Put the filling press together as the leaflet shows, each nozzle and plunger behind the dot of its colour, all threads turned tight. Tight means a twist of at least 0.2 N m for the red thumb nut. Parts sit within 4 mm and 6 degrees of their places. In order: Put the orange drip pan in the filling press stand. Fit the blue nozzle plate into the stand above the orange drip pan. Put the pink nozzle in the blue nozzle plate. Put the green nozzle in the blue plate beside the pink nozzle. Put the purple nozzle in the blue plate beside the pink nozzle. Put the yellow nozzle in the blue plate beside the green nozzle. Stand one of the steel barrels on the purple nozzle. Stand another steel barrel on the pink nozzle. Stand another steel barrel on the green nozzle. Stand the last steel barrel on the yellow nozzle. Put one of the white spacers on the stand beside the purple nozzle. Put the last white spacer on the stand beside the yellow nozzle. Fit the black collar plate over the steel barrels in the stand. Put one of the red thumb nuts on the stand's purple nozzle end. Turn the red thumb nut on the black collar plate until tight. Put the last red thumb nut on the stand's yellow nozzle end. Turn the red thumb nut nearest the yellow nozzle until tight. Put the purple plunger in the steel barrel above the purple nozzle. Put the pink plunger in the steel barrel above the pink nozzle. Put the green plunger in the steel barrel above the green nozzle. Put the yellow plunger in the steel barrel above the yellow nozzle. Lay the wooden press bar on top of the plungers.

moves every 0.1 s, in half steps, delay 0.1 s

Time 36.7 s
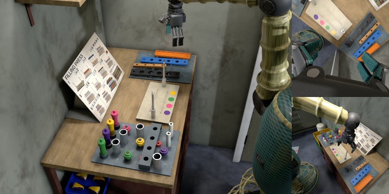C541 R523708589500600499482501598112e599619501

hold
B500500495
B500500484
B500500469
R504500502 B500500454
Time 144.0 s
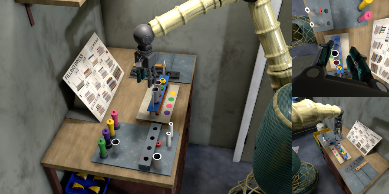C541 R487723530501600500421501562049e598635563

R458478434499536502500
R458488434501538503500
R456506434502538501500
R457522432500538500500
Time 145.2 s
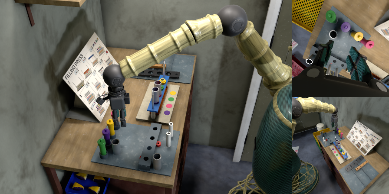C541 R458740486501600500497500600049e568645514

R472558455499524502500e460538486
R484554475499514502500e471528496
R493536492499508502500
R499522497
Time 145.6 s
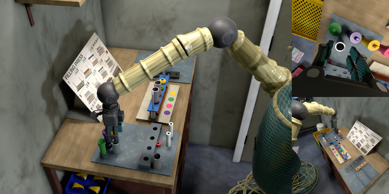C541 R451754476500600500517500599049e559653508

hold
hold
R500500500
hold
hold
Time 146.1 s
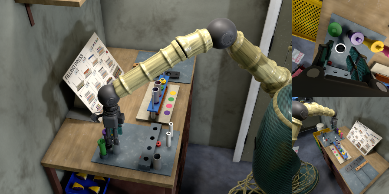C541 R451756476500600499518501598049e558654507

hold
hold
R500518500
R502536501
R500544500e483516516
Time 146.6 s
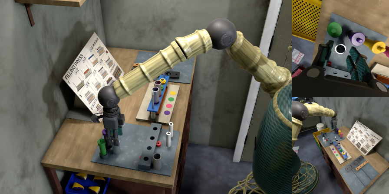C541 R451759476500600499518501598049e558655507

R500538500e480516528
R501530503e485512519
R502520501e492508507
R501512498
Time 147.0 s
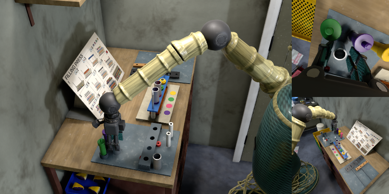C541 R451767477500600499518501598049e554658511

R500508500
hold
R500502500
R501500498500500500478
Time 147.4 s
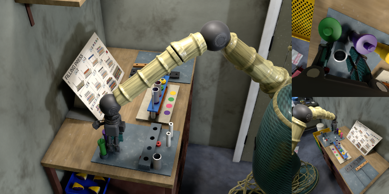C541 R451769476500600499518501598049e553659511

hold
hold
hold
hold
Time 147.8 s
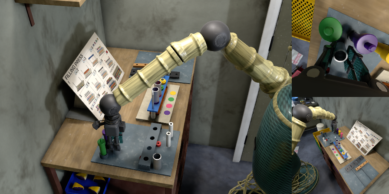C541 R451769476500600499518501598033e553659511

hold
R500474500
R500446500
R503420504500498500500
R507406508500496500500
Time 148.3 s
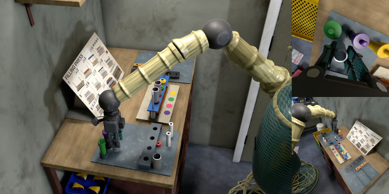C541 R451761476500600499517501598032e555657511

R515404524501490498500
R525410543501484498500
R537430563500476500500
R545448576500470500500e546462579
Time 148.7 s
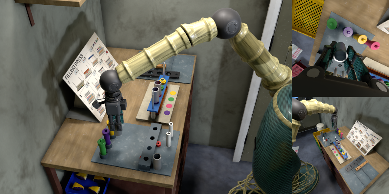C541 R455741483500600500508500600032e563649516

R549460583500468500500
R550468585501466498500
R552472585501464498500
R552470585501466498500
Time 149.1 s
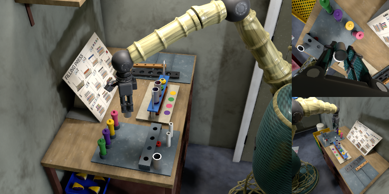C541 R467733502499600500482500598032e575641534

R551470586501466498500
R551470586501466498500
R552472585501466498500e555494588
R551472584500466500500
